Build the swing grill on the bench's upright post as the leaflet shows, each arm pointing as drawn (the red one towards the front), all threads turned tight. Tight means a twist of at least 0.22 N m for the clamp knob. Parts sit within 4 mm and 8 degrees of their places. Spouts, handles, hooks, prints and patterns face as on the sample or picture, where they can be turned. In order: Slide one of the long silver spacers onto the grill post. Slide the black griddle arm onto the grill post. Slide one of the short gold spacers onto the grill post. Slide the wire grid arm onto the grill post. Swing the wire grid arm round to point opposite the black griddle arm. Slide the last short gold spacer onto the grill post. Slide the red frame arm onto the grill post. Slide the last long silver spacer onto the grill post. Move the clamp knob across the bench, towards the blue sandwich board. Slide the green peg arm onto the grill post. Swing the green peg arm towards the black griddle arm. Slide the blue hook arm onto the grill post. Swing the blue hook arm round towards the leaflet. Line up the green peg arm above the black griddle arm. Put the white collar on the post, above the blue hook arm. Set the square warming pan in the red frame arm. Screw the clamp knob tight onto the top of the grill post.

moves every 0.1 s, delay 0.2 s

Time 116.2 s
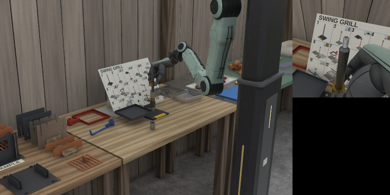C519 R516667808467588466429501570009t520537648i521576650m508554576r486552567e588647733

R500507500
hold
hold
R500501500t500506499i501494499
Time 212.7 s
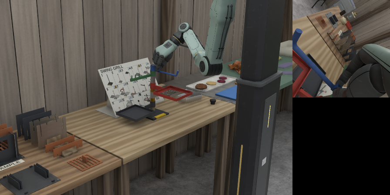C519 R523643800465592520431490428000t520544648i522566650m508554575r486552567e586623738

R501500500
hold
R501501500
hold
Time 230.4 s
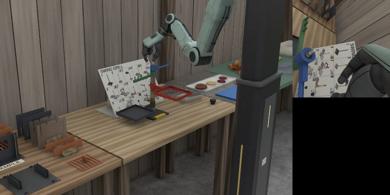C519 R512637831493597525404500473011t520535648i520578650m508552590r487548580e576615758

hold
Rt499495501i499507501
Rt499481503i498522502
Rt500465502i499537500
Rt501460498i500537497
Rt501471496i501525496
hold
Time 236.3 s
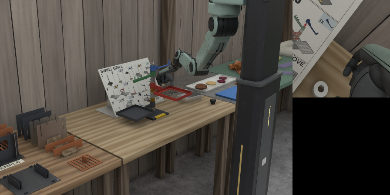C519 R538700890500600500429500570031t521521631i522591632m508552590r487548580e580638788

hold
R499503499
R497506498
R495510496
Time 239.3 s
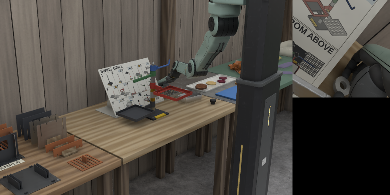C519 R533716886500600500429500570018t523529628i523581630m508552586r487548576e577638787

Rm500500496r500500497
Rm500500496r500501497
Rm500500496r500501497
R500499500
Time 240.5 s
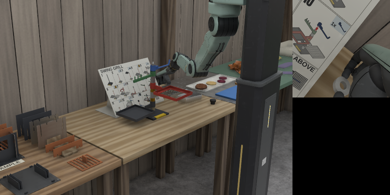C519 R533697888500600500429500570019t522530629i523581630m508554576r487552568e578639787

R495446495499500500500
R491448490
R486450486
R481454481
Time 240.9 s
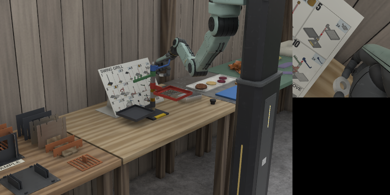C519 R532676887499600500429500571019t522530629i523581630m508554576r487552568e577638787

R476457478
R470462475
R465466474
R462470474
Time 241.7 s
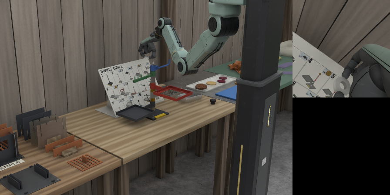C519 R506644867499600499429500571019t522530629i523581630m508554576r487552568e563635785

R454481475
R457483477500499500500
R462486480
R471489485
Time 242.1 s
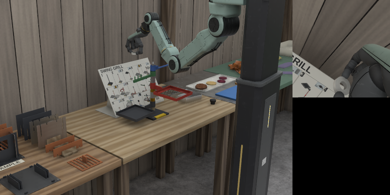C519 R483634855500600500429500570019t522530629i523581630m508554576r487552568e548630782

R481493490
R490496495
R496498498
hold
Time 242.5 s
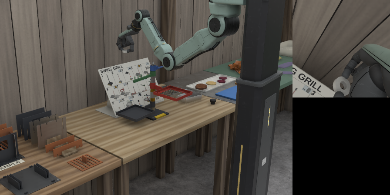C519 R474631850500600500429500570019t522530629i523581630m508554576r487552568e542627780

hold
hold
B497500500
B490500500
B479500500
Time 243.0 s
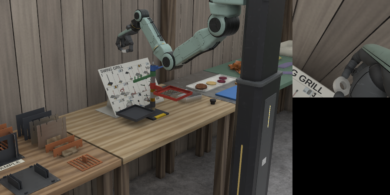C519 R474631850500600500429500570019t522530629i523581630m508554576r487552568e541626780

B468500499
B459500499
B451500499
B447500499
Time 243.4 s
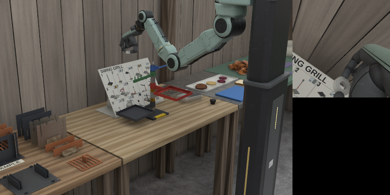C519 R484631842500600500429500570019t522530629i523581630m508554576r487552568e552626772

B445500499
B444500499
B446500499
B451500499
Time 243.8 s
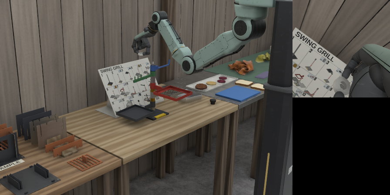C519 R504630827500600500429500570019t522530629i523581630m508554576r487552568e571627757

B458500499
B467500499
R498502502500500499500 B477500500
B488500500
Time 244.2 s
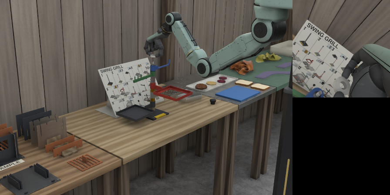C519 R519630815499600500429499571019t522530629i523581630m508554576r487552568e586627745

hold
hold
hold
hold
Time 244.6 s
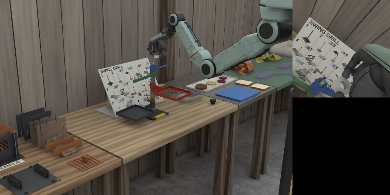C519 R521631813500600500429500571019t522530629i523581630m508554576r487552568e589626743

hold
hold
hold
hold
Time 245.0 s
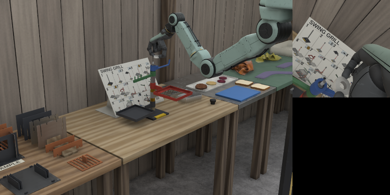C519 R521630813500600500429500571019t522530629i523581630m508554576r487552568e588626743

R499500498
R497500496
R494501494
R492502492
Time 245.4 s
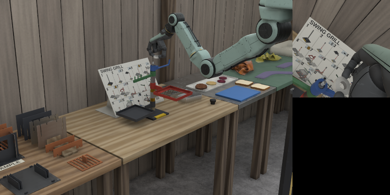C519 R521631812500600500429500571019t522530629i523581630m508554576r487552568e588627742

R491503490500499499500
R491504490
R493506493
R495508495
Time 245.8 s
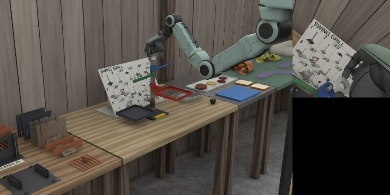C519 R517632809501600500429501570019t522530629i523581630m508554576r487552568e587627741

R498509498
R499509500
R500509500
R500509499
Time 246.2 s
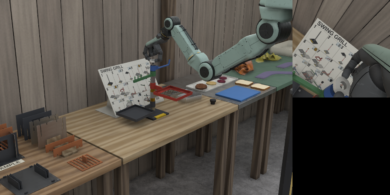C519 R515636808501600500429501570019t522530629i523581630m508554576r487552568e586629738

R500508500
R500507500
R501505500
R501503500
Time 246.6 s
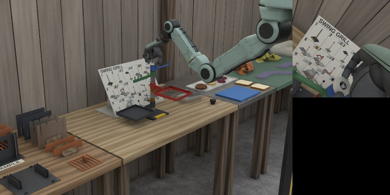C519 R515640807501600500429501570019t522530629i523581630m508554576r487552568e587631737

R500501500
hold
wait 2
R500500500t501504499i501494498
R500498500t500501500i500498500
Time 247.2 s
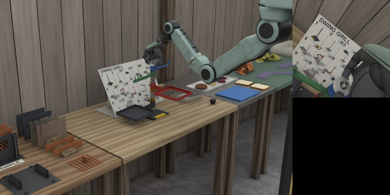C519 R515641807501600500429501570018t522530629i523581630m508554576r487552568e587631737

R500497500t500499500i500501500
R500496500
R500491500t500499499i500501499
R500486500t500499500
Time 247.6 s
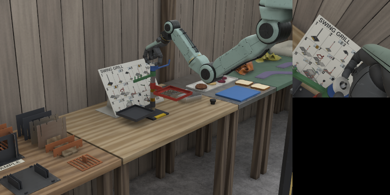C519 R515640807501600500429501570020t523529629i523583631m508554576r487552568e587631737

R500484500t499496500i499505500m500499506r500498505
R500485500t499495500i499506500m500499507r500497508
R500488499t500496500m500500507r500497508
R500491500m500500507r500499506
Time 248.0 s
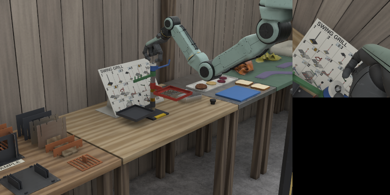C519 R515633807501600500429501570025t522525629i522587630m508553581r487550572e586628739

R500496500m500499506r500500504
Rm500499505r500500503
hold
hold
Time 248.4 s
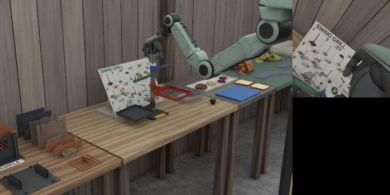C519 R515631807501600500429501570028t522524629i522589630m508553588r487549579e585627740

Rt500499501i500501502m500500501
Rt500495510i500509512m499501514r500499506
Rt500482518i501522519m498514538r499501528
Rt499470517i504528515m498549555r497532559
Rt500472509i505521507m498563545r497563557
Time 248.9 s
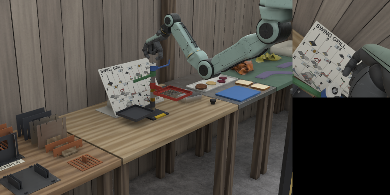C519 R515631807501600500429501570034t522520635i522595639m507552598r487547584e585627740

Rt498483501i504509501m499551520r498573533
Rt498493499i502506499m500527502r500548507
Rt498497499m500514499r501518499
Rr500507499
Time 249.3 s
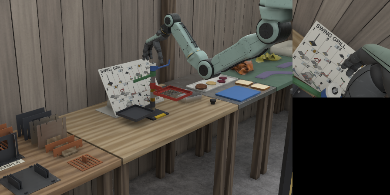C519 R515631807501600500429501570109t521490648i526621650m505615651r483614647e585627740

Rt499503501i500499500m500499500r500501499
R503499501t500507501i500494501m500493500r500497500
R508497504501501501500t500510501i500491501m500490500r500492500
R518498508503501503500t500511500i500489500m500489500r500491500
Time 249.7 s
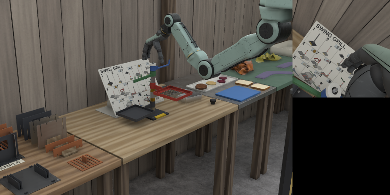C519 R515631807501600500428501570115t519489648i527624649m505622650r484624645e585627740

R529500511504502504500t500511500i500489500m500489500r500490500
R538504515505502505500t500510500i500490500m500489500r500490500
R544509517505502505500t500510500i500490500m500489500r500489500
R546516518504502505500t500511500i500490500m500489500r500489500
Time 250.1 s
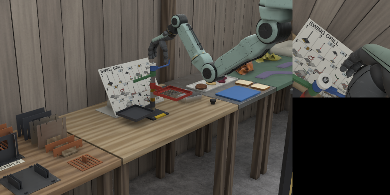C519 R525631811496600505430494571087t520503649i527610650m505609650r484612646e590631740

R544522519504502505500t500510500i500489500m500489500r500489500
R541527520504502504500t500510500i500489500m500489500r500489500
R539530521504502503500t500509500i500489500m500489500r500489500
R536532523504502503500t500509500i500489500m500489500r500489500
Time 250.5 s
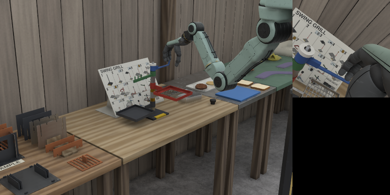C519 R545639820489599513433483573061t520516649i527596650m505595650r484598646e605642738

R533533525504502503500t500509500i501489500m500495500r500489500
R531535526503502503500t500510500i501495500m500495500r500495500
R529536527503502503500t500503500i500496500m500496500r500495500
R526536528503501503500t500504500r500497500
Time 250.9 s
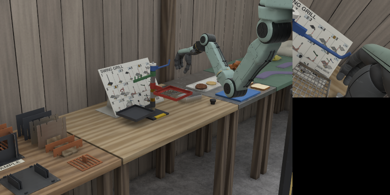C519 R562655832484597519437475573035t520528649i527582650m505583650r484584646e620651733

R525537529503501502500t500502499i500497499m500499499
R523537531504502502500t500507498i500495499m500498499
R521537532504502502500t500501500i500499500m500499500
R520537532503501502500t500503500i500499500m500499500
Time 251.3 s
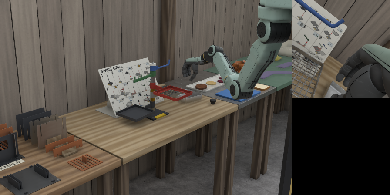C519 R573671845480595523439469573027t520533648i527578649m505580649r484581646e627652733

R519537532503501502500t500506499i500497499m500498500
R516534530503502502500t500499500i500502500m500501500
R513529527
R510522521502501501500
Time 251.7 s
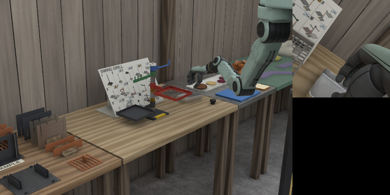C519 R581686858478594527441465573020t520537648i527576649m505578649r484581646e630649738

R506514513
R502507507
R500501503501500500500
hold
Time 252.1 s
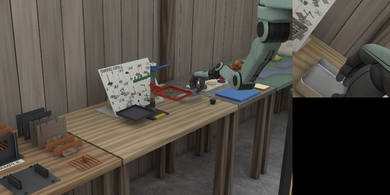C519 R585695866477593529443463573027t519533648i527580650m505580649r484581646e631644745

hold
hold
R499503499
R499506499
R500510498
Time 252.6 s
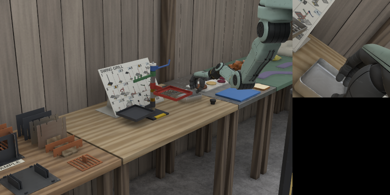C519 R585695866477593529443463573027t519533648i527580650m505580650r484581646e631643745

R500513499
R500517499
R500517499
R500514499
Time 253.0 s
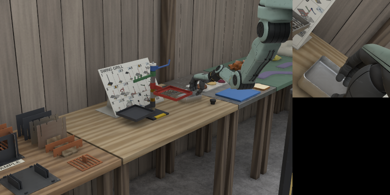C519 R585699865477593529443463573027t520533648i527580650m505580650r484581646e631643746

R501510500
R501507500
R500505500
hold
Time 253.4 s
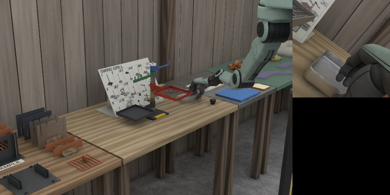C519 R585706865477593529443463573027t520533648i527580650m505580650r484581646e631641747

hold
hold
Rt500502500i500498500m500497500r500496500
Rt500504500i500496500m500496500r500495500
Rm500496500r500495500
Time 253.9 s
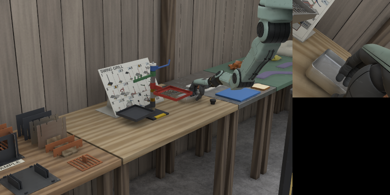C519 R585707865477593529443463573027t520533648i527580650m505580650r484581646e631641748

Rt500503500i500496500m500496500r500495500
Rt500503500i500496500m500496500r500495500
Ri500496500m500496500r500495500
Rt500503500i500496500m500496500r500495500
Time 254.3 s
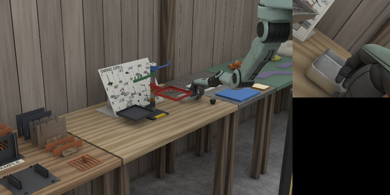C519 R585707865477593529443463573018t520537648i527575650m505575650r484574646e631641748

Rt500503500i500496500m500496500r500495500
Rt500503500i500496500m500495500r500495500
Rt500503500i500496500m500495500r500495500
Rt500503500i500496500m500495500r500495500
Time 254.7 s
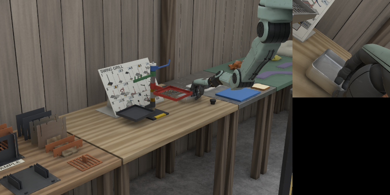C519 R585707865477593529443463573010t520541648i527570650m505569650r484568646e631641747

Rt499503500i500496500m500495500
Rt499503500i500495500r500499499
Rt500504499i500498499m500499499r500498499
Rt502517494i499491496m500496497r500497499
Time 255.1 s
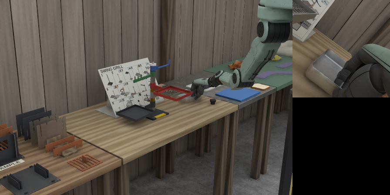C519 R585707865477593529443463573001t520544649i527565650m505563650r484563646e631641748

Rt504529488i499485493m501493496r500496498
Rt504532485i499483492m501491495r501495498
Ri499482492m501490496r501495498
Ri499481492
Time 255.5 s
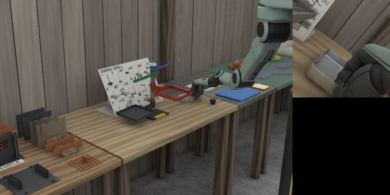C519 R585707865477593529442463573000t520547648i527564649m506563649r484562645e631641748

Ri500481491
Ri502480491
hold
hold
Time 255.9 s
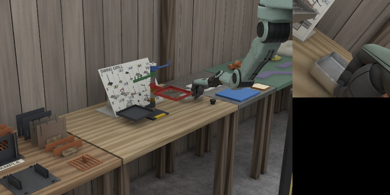C519 R585707865477593529442463573000t520548647i522565649m506561649r484559644e631641748

R500498500i504479490r500499500
hold
hold
hold
R500497499t502529486m500492495
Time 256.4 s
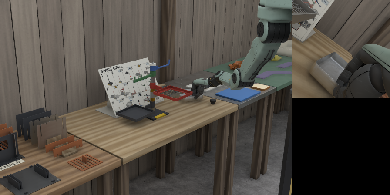C519 R585707865477593529443463573000t521548647i524565649m506561649r484559645e631641748

R501494498
R503487496501499501500
R505479493
R507473488
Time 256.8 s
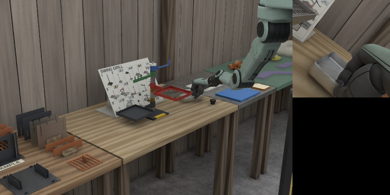C519 R585706865477593529442463573000t521548647i524565650m505562649r484559645e631642747

R508469484500499501500t501528487i502477490
R508466480501498501500
R507465476501497501500
R506465472500497501500t501528487i503476489
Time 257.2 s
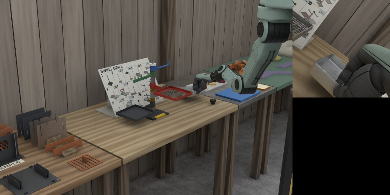C519 R588695860476593529442462572000t521548647i524566650m504562649r484559645e633648739

R504464467500496501500
R501465463501496501500
R497467460501496501500i497480491
R493470457500495501500
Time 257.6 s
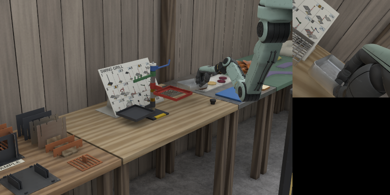C519 R591680847474592529439461569000t522548647i529565650m504562649r484560645e636655729

R490474455500495501500
R488477454500495501500t500527487i503475488
R486480454500494501500
R483483453500494501500
